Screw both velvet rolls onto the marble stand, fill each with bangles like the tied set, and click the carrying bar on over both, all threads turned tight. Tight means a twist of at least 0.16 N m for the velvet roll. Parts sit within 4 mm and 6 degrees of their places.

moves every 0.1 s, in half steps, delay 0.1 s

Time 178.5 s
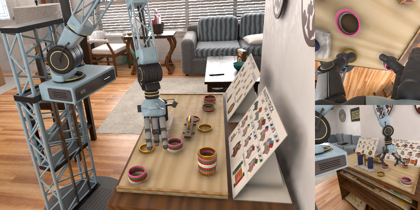C524 R487657520501599486510486402072t500451674i530622659m500547677r470625657e462485580

R576494606499480498500e509504590
R573494605499480498500e505506588
R575494604500480500500e503510584
R575494604500480500500e502512582
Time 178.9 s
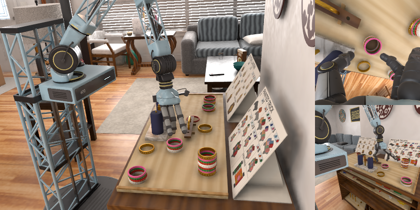C524 R503655542504599485524485404075t500450676i530622659m500548678r470625657e463487599

R575494604499480498500
R573494605499480498500
R573494605499482498500
R575498604499482498500
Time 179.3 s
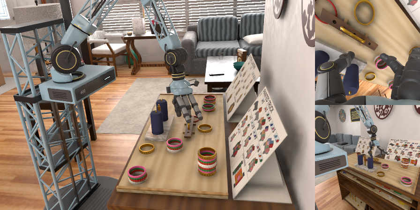C524 R520654565506599485538484409074t500451676i530622659m500548678r470625657e463490617

R574504603499482498500
R566518593500486500500
R559532581499488498500
R542544559501492497500
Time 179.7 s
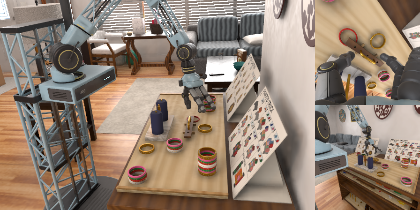C524 R535656585507599484548483414074t500451676i530622659m500548678r470625657e466498630

R526546536502494499500
R511538515
R505526504
R500512500
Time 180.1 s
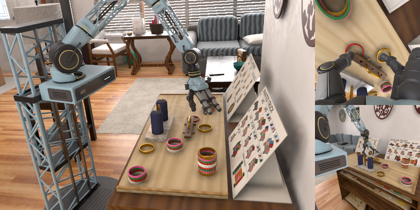C524 R540665592508599485551483416074t500451676i530622659m500548678r470625657e471504632

hold
hold
hold
hold
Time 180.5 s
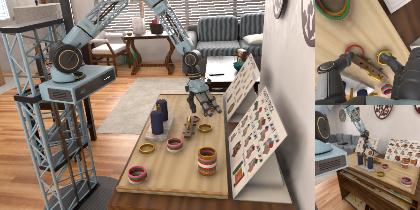C524 R540666592509599485551483416074t500451676i530622659m500548678r470625657e471504631

R501512497
R500526496
R500532496
R499528498
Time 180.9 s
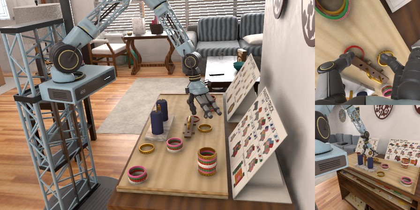C524 R540670592509599485551483416074t500451676i530622659m500548678r470625657e473507630

R500522500
R501514502
R502508503
R504502507
